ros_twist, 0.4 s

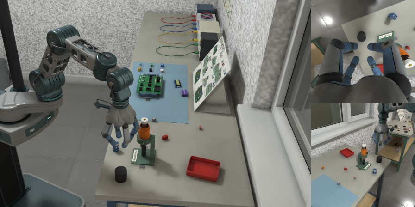R 611 10 201, 1 0 -100, 64 77 0, 43, tips 0 -32 156, 30 0 156, 0 30 156, -29 0 156. Camera 1153 -872 1059, -35 76 -56, 90 44 4

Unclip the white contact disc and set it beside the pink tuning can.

twist: {linear: {x: 0.019, y: 0.145, z: 0.091}, angular: {x: 0.00, y: 0.00, z: -0.70}}
gripper: {position: 0.024}
thumb: {thumb_x: 0.000, thumb_y: 0.026, thumb_z: -0.010}
index: {index_x: -0.045, index_y: 0.000, index_z: -0.015}
middle: {middle_x: 0.000, middle_y: -0.042, middle_z: -0.015}
ring: {ring_x: 0.046, ring_y: 0.000, ring_z: -0.015}
